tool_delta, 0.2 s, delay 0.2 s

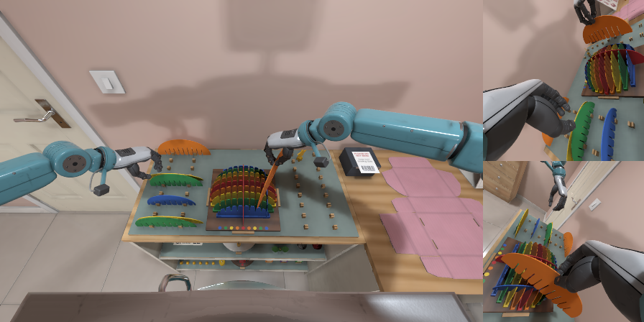R 103 473 367, -4 100 1, -89 -4 44, 0, tips 15 40 124, 20 52 125, 4 52 125. L -284 511 355, 9 99 10, -65 14 -75, 20, tips 15 -29 124, 22 -65 126, 4 -64 125. Base. Head 0 52. Camera 726, 0 79 62, 100 0 0

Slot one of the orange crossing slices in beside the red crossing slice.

R522542502499501467500t500510497i500494497m500497499 L500500500500500500501t500500500i500500500m500500500 E499500
